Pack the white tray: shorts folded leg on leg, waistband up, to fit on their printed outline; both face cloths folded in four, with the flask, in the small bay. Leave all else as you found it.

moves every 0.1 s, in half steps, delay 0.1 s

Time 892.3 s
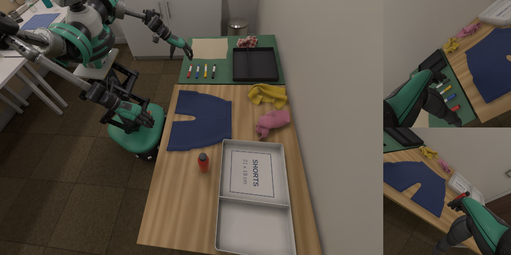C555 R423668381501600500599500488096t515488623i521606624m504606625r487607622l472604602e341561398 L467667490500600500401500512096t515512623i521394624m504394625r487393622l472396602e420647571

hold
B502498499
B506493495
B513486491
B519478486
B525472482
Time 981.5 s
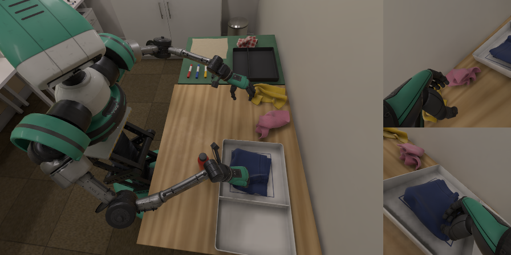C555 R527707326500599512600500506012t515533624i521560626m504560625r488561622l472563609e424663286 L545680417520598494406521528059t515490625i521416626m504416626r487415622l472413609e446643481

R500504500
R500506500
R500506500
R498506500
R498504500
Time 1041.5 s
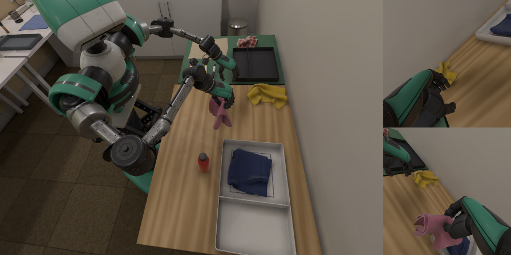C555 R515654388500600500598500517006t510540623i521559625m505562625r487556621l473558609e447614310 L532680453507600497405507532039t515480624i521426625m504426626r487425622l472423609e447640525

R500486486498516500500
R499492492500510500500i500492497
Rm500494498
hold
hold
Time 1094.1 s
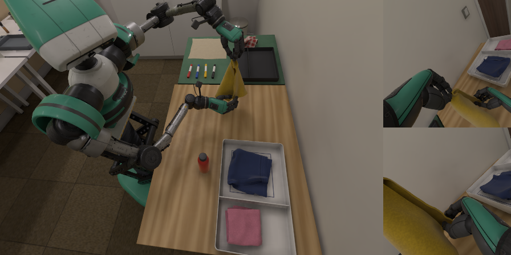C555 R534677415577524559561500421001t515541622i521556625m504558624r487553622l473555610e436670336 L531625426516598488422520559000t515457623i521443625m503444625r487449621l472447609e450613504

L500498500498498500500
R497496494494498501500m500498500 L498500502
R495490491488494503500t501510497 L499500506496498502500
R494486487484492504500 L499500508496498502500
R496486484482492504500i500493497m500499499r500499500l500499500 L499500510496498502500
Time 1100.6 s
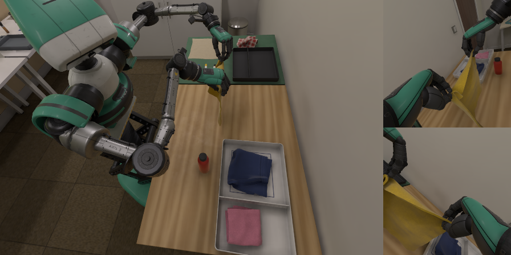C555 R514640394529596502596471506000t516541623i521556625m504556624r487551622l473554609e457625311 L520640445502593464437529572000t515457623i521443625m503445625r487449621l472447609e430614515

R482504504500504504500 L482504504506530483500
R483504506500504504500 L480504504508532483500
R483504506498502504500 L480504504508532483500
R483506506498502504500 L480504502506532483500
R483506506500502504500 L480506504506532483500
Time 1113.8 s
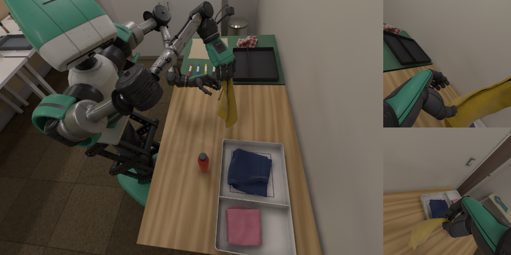C555 R519622396507600504552500415000t514542623i521556625m504557625r487551622l473553609e456584344 L512666422570521432430500428055t515488624i521418625m504418626r488418621l472416609e445618508

L498500500
hold
hold
R500498502
L498500500
hold
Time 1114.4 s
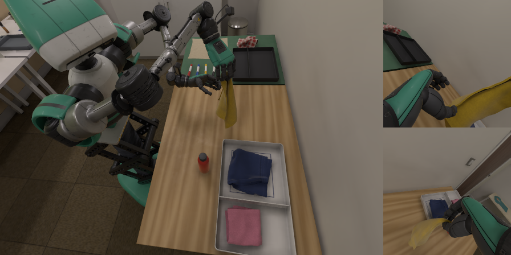C555 R520622396507600504552500415000t514542623i521556625m504557625r487551622l473553609e456584344 L511666422570521432430500428055t515488624i521418625m504418626r488418621l472416609e445618508

hold
hold
hold
hold
hold
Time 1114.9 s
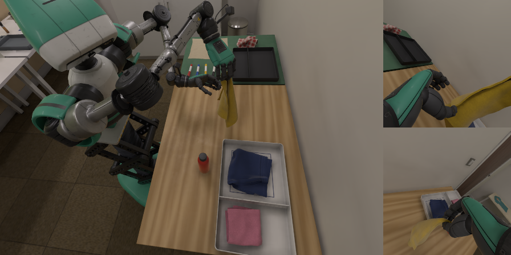C555 R519622396507600504552500415000t514542623i521556625m504557625r487551622l473553609e456584344 L511666422570521432430500428055t515488624i521418625m504418626r488418621l472416609e445618508

hold
hold
hold
hold
hold
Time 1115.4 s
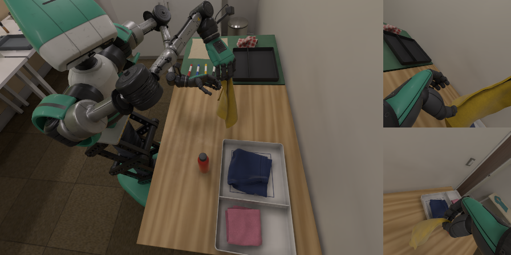C555 R519622396507600504552500415000t514542623i521556625m504557625r487551622l473553609e456584344 L511666422570521432430500428055t515488624i521418625m504418626r488418621l472416609e445618508

hold
hold
hold
hold
hold
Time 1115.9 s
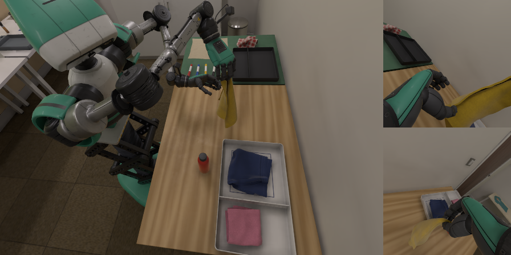C555 R519622396507600504552500415000t514542623i521556625m504557625r487551622l473553609e456584344 L511666422570521432430500428055t515488624i521418625m504418626r488418621l472416609e445618508

hold
hold
L500502496504498498500t500498500i500501500m500501500r500501500l500501500
L499504494507494495500t501493499i500504499m500502499r500503500l500503500
L499504490509490495500t500499500i500501500m500501500e526518481
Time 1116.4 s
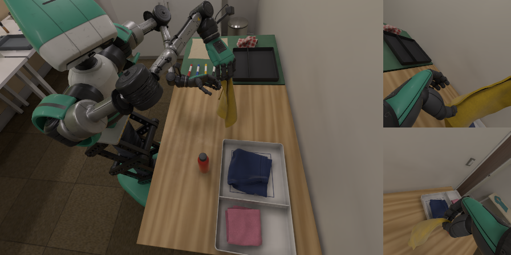C555 R519622396508600504552500415000t514542623i521556625m504557625r487551622l473553609e456584344 L511666422570521432430501428055t515488624i521418625m504418626r488418621l472416609e446619507

L501506488511488495500t500495500i500503500m500503500r500504500l500504500e529524476
L498508486513488494500t500499500r500502500l500501500e531528472
L498506486513488492500t500498500i500501500m500501500r500504500l500503500e529530470
L498506486513488492500t500493499i500504499m500502499e523536471
L500506486513488492500t500497500i500505500m500505500r500504500l500504500e519538472
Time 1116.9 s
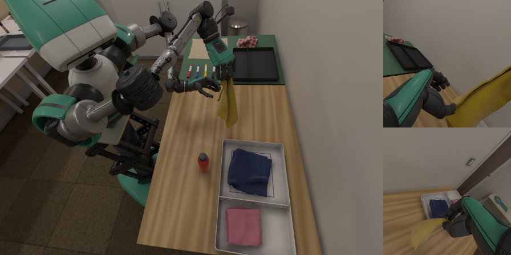C555 R520622396508600504552500415000t514542623i521556625m504557625r487551622l473553609e456584344 L511668419579524443439514422046t515483624i521422625m504421626r488423621l472421609e454626499

L500508486513488492500t500498500i500502500m500502500e521534471
L501506488511490493500m500501500e517528474
L501506490507494495500t500502500i499500500m500501500r500502500l500503500e508524483
L501504494504496498500t500496500i500503500m500502500r500502500e503518490
L503502496t500499500i500501500e500514496
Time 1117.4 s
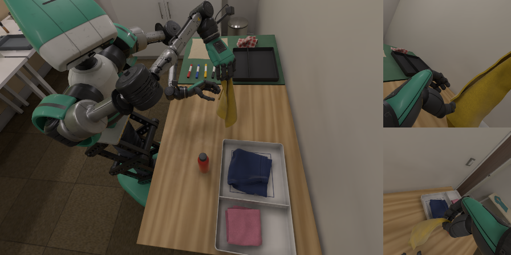C555 R520622396507600504552500415000t514542623i521556625m504557625r487551622l473553609e456584344 L512670416585524452447525419040t515480624i521425625m504425625r488427621l472425609e458634494

L508500497t500498500e496510498
L512500499t500493499i500504500m500503500e494510501
L514502498t500499500i500501500m500501500e496508500
L516502496t500494499i500503499m500502499e496510498
L518500496t500503501i500500501m500501500e496508498
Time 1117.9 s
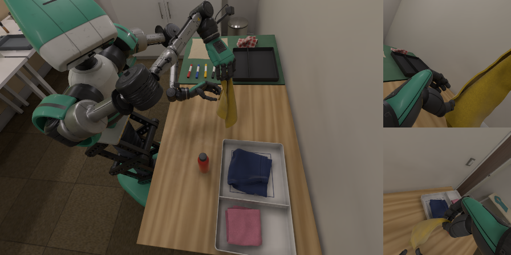C555 R519622396507600504552500415000t514542623i521556625m504557625r487551622l473553609e456585344 L514670415585524453448525418031t515474624i521429625m504428625r488428621l472426609e457636494

L518500498
L518500498i500499501
L520500498
L518500498
L514500496
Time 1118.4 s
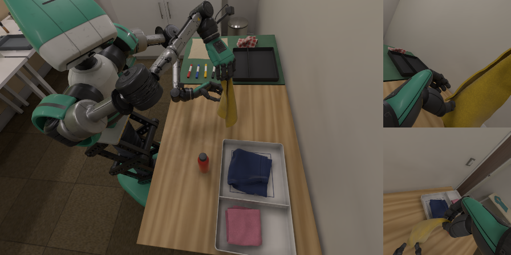C555 R519622396507600504552500415000t514542623i521556625m504557625r487551622l473553609e456584344 L519671415585524453448525418033t515477625i521429626m504429625r488428621l472426609e457637493

L512500497
L506500499
hold
hold
hold
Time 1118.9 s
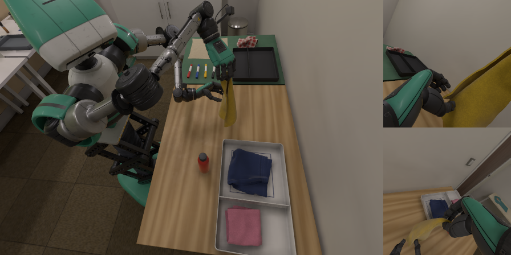C555 R519622396507600504552500415000t514542623i521556625m504557625r487551622l473553609e456584344 L522671414585524453448525418033t515477625i521428626m504429625r488428621l472426609e457637493

hold
hold
hold
hold
hold
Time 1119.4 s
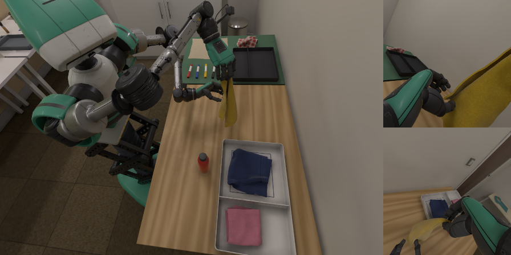C555 R519622396507600504552500415000t514542623i521556625m504557625r487551622l473553609e456584344 L522671414585524453448525418033t515477625i521428626m504429625r488428621l472426609e457637493

hold
hold
hold
hold
hold
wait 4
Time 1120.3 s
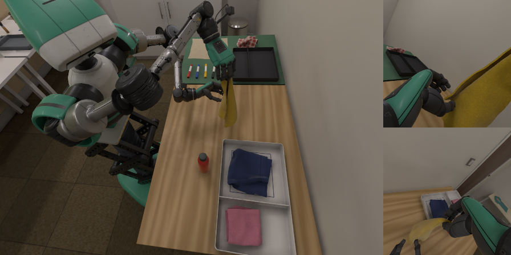C555 R519622396507600504552500415000t514542623i521556625m504557625r487551622l473553609e456584344 L522671414585524453448525418033t515477625i521428626m504429625r488428621l472426609e457637493

hold
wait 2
Lt500499500i500502500m500502500r500502500l501502500
L502498498t500497500i500504500m500503500l501503500
Lt500496499i500503499m500501500r500507500l500506500
L502500496t500491498i500505498m500502499r500507500l500506500
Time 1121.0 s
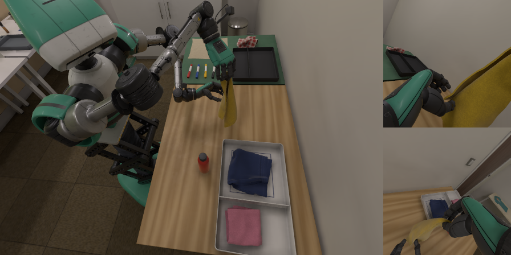C555 R519622396507600504552500415000t514542623i521556625m504557625r487551622l473553609e456584344 L522671414585524453448525418028t515475624i521432626m504431625r488431621l473430609e458637493

L503500496t499500500i500501500m499500500r500503500l500503500
L503500496t500497500i500503500m500501500r500503500l500503500
Lt500502501i500499501r499500500l500501500
L502500496t500497500i500504500m500504500r500502500l500502500
Lm500504500
